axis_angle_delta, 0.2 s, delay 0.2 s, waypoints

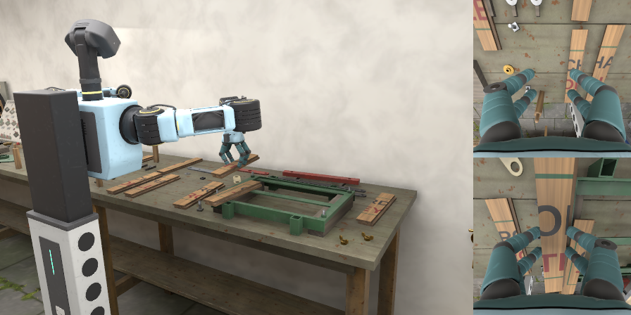R 476 -248 951, 2 -6 -100, 3 -100 6, 34, tips 19 -22 130, 19 28 131, -19 28 130, -19 -23 130. L 431 295 993, 0 0 -100, 0 -100 0, 51, tips 19 33 131, 19 -34 131, -19 -34 131, -19 34 131. Base. Camera -733 -1077 1357, 80 54 -25, 55 -83 -4

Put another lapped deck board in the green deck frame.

right position: 2.8 -10.3 -0.1; rotation: -0.14 0.30 0.95 2.8; gripper: 2.0; thumb: 0.0 1.2 -0.4; index: 0.0 -2.0 -0.6; middle: 0.0 -2.2 -0.7; ring: 0.0 2.2 -0.9
left position: 0.0 0.1 0.0; rotation: 0.72 -0.70 -0.02 0.1; gripper: 5.1; thumb: 0.0 0.0 0.0; index: 0.0 0.0 0.0; middle: 0.0 0.0 0.0; ring: 0.0 0.0 0.0
base: 0.0 0.0 0.0
